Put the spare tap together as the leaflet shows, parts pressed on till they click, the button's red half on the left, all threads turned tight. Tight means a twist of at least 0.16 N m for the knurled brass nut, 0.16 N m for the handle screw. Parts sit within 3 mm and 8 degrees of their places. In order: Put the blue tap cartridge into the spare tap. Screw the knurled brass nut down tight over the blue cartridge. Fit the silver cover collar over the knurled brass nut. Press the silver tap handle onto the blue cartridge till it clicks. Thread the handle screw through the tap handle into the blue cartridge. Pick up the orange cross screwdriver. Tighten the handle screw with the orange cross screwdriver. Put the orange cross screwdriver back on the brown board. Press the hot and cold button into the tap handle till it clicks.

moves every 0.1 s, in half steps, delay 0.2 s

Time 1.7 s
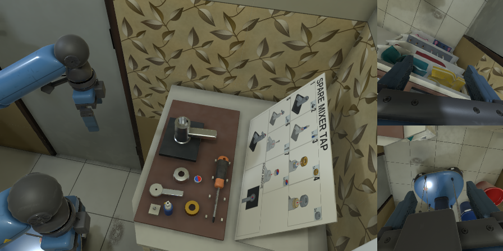C552 R446662296500600500509500400094e376626263 L438662384500600500491500600094e364627365

hold
B502499497
B507497491
B515495482
B521492474
B527489467
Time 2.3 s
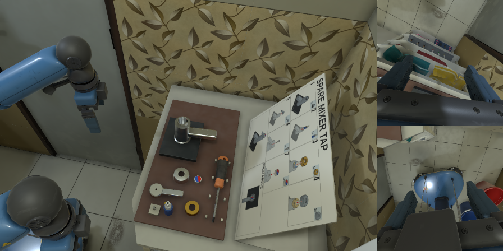C552 R447662293500600500508500400094e377626262 L441662381500600500492500600094e366627364

B530488462
L503500497 B532487460
B531487460
B529488463
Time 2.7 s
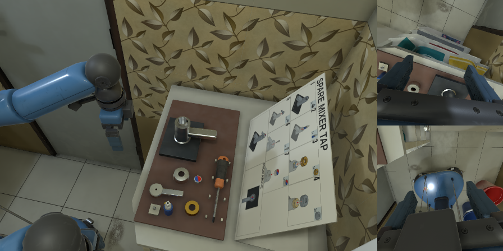C552 R458662277500600500497500400094e384626254 L462662365500600500503500600094e383627357

B525490466
B520492473
B514494481
B508497490
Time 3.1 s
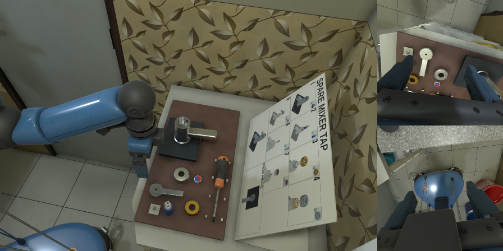C552 R467662259500600500486500401094e391626244 L481662346500600500514500599094e402627347

hold
hold
hold
hold
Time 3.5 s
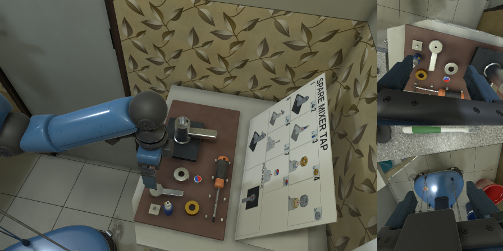C552 R469662254500600500483500401094e393626241 L485662341500600500517500599094e408627343

hold
hold
L508504488500512500460
L514508475500528500460
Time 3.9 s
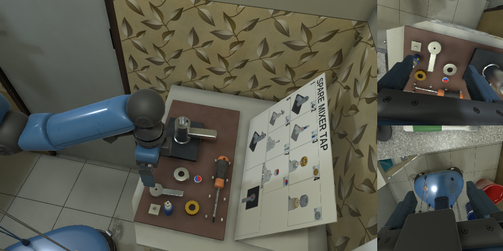C552 R468662255500600500483500401094e393626241 L484662341500600500517500599094e408627343

L521514461500544500460
L527520448500558500500
L531528443500562500460
L532532445500556500461
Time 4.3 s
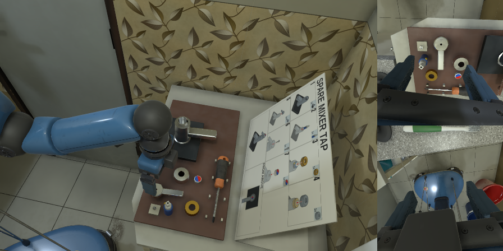C552 R469662255500600500483500401094e393626241 L488665335500600500541500591083e410626342

L523532461500540500500
L511530478498524499500
L505518491498512499500
hold
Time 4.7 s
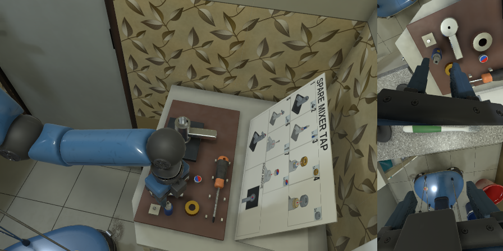C552 R469662254500600500483500401094e393626241 L494672325499600501571500570037e416625338

hold
hold
hold
L497508497500506500500
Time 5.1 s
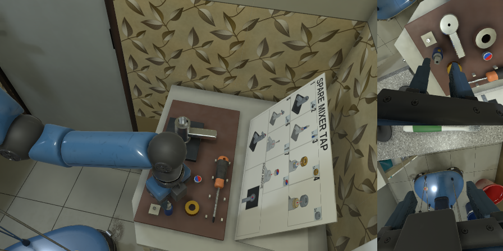C552 R469662255500600500483500401094e393626241 L494673324500600500574500568037e416624338

L493516496501512498500
L493524496501512498500
L495528496500510500500
L497524497
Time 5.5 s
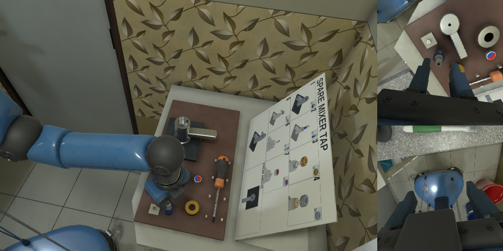C552 R469662254500600500483500401094e393626241 L494675323500600500576500564037e415625338

L500518500500502500493
L500510500
hold
hold
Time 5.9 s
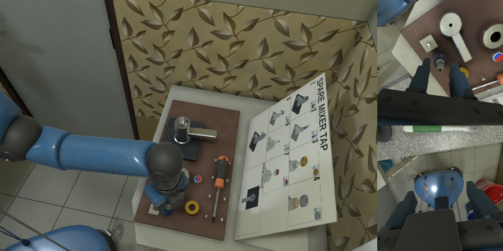C552 R469662254500600500483500401094e393626241 L493680323500600500579500561037e415625338

L500498500500500500493
hold
L500500500500500500493
hold
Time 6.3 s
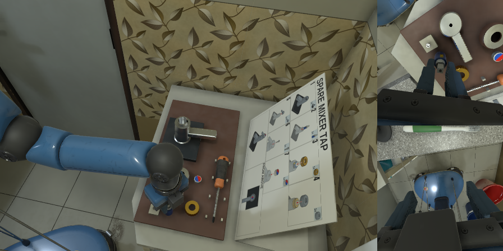C552 R469662254500600500483500401094e393626241 L493681323500600500579500561023e415625338

L498500499500500500494
hold
L500498500500500500497
hold
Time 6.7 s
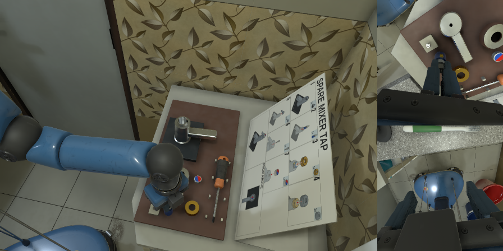C552 R469662254500600500483500401094e393626241 L493681323500600500579500561010e415625338

L500500500500500500497
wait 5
L497498501
hold
hold
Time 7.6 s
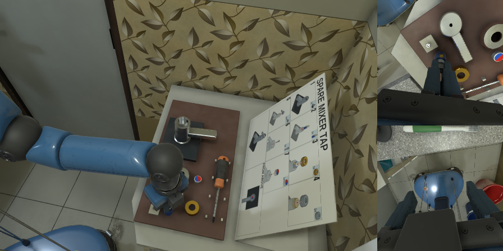C552 R469662254500600500483500401094e393626241 L493681323500600500579500561009e415625338

hold
L501480504500492500500
L503460511500480500500
L503452522500458500500
L504454535500438500500
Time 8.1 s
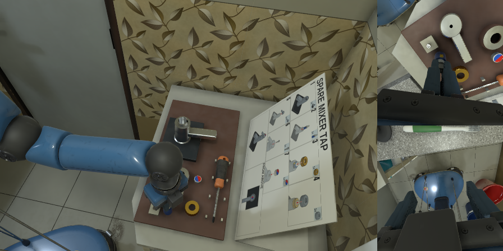C552 R469662254500600500483500401094e393626241 L493679323500600500578500563009e414625338

L506456546500418500500
L509458551500404500500
L508462553500400500500
L510466556500398500500
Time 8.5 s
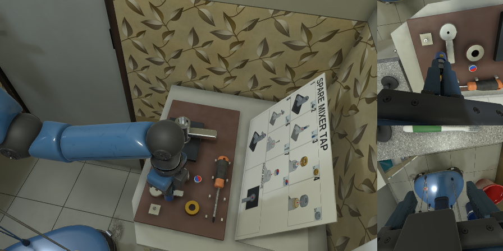C552 R469662254500600500483500401094e393626241 L494669331500600500543500590009e416625340

L510470556501396498500
L508474555501396498500
L507476557499398497500
L509478557499398497500
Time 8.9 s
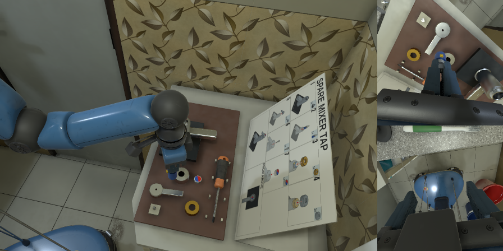C552 R469662254500600500483500401094e393626241 L496662341500600500476500597009e418624343

L510478556499396497500
L510480556499396497500
L510482556499396497500
L510484556499398497500
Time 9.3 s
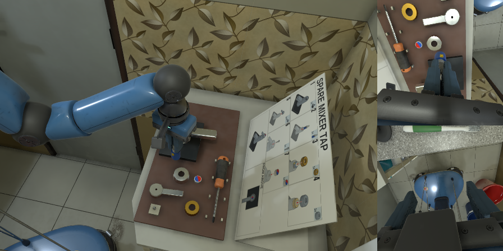C552 R469662254500600500483500401094e393626241 L498656355502600500410502543009e421623347

L508486555497398497500
L508486555497398497500
L508488555498398499500
L506492552497400501500
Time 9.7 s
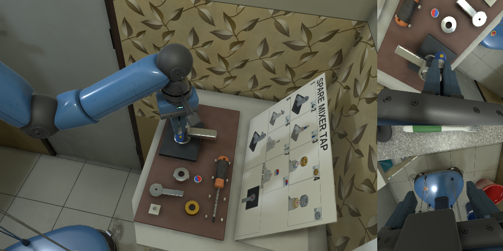C552 R469662254500600500483500401094e393626241 L500653368504600501406504466009e424621351

L506496546497412501500
L505500537497428503500
L504502528499448504500
L501506517499466504500
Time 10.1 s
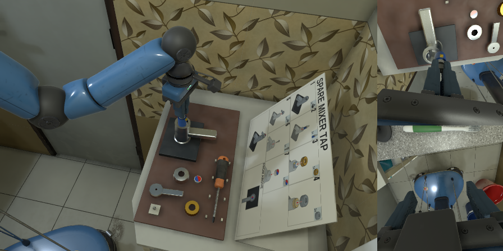C552 R469662254500600500483500401094e393626241 L501651379503600501453502412009e428619356

L499504508499484502500
L499500502
hold
hold
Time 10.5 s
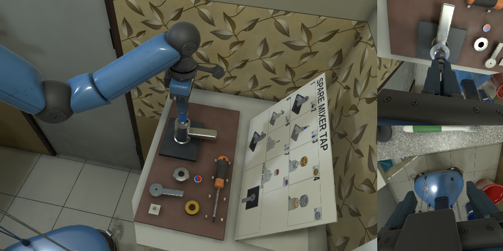C552 R469662254500600500483500401094e393626241 L502652383500600500480500402009e430618358

L500516500
L498532499
L498540499
L500538500
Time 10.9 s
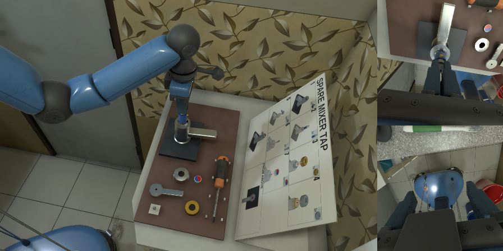C552 R469662254500600500483500401094e393626241 L502655383500600500479500402009e430618358

L498534499
L498532499
L498540499
L498546499499500504500
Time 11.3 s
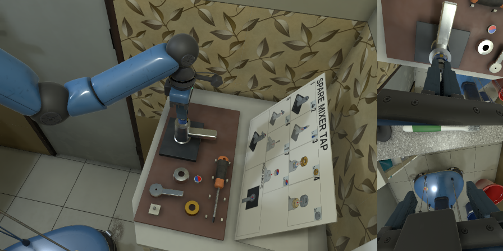C552 R468662254500600500483500401094e393626241 L502660383501600501479501402009e428618357

hold
L498528499
L498524499
hold
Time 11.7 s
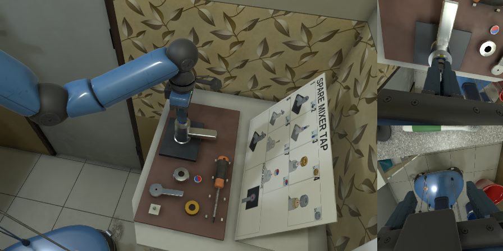C552 R468662254500600500483500401094e393626241 L502663383501600501480501402009e428619357

L498522499
L498510499
L498498499
L498496499
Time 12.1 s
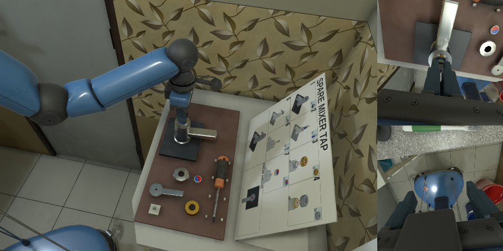C552 R468662254500600500483500401094e393626241 L502663383501600501480501402009e428619357

hold
hold
hold
hold
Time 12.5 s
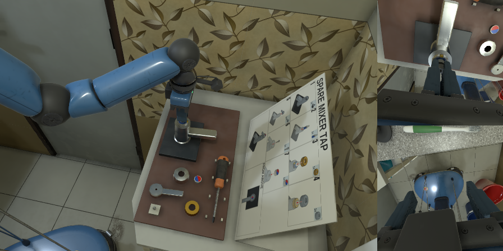C552 R469662254500600500483500401094e393626241 L502663383500600500479500402009e428619357

L498496499500500500527
hold
hold
hold
hold
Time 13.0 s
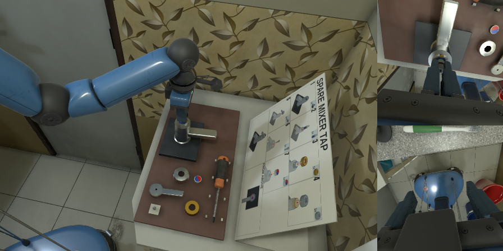C552 R469662254500600500483500401094e393626241 L502663383500600500479500402017e428619357

hold
L501488496
L501466492
L504458468500504500520
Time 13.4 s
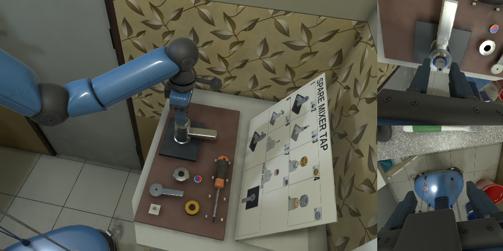C552 R469662254500600500483500401094e393626241 L502662383500600500480500402036e428619357

L508470429500508500500
L511494401499510502500
L512522390499510502500
L513542393500510500500
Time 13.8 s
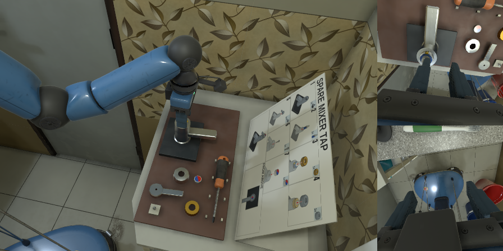C552 R469662255500600500483500401094e393626241 L503655373500600500476501403036e429619354

L514554397498510499500
L513560401498510499500
L511566405500510500500
L510568409500510500500
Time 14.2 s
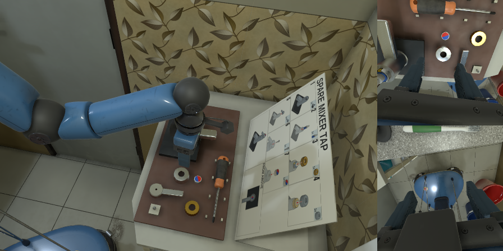C552 R469662254500600500483500401094e393626241 L506665349500600500468500405056e428620346

L511568413498510499500
L508564429499508497500
L506550454
L503530476
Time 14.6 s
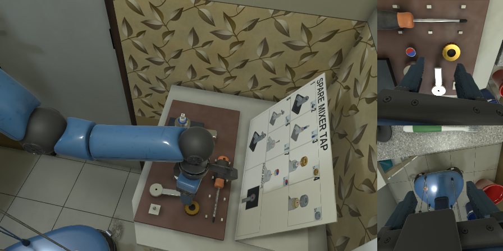C552 R469662254500600500483500401094e393626241 L508678331499600501462500408056e429619339

L501512492
hold
L499500502
hold
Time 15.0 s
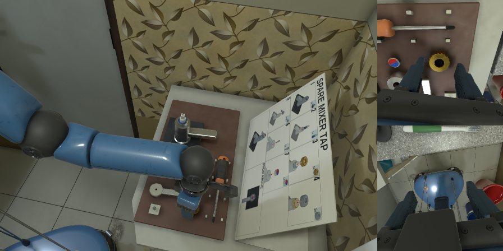C552 R469662254500600500483500401094e393626241 L509685324500600501460501408056e430618337

hold
L500514500
L501530503
L501530503500502500500
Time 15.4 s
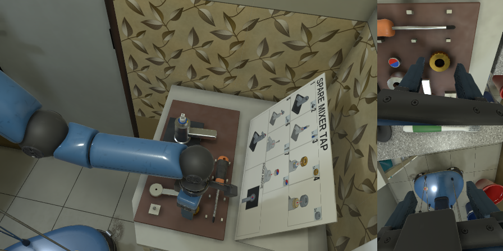C552 R469662254500600500483500401094e393626241 L509686325500600500460500408056e430618337

L500522500500502500495
hold
L500502500
hold
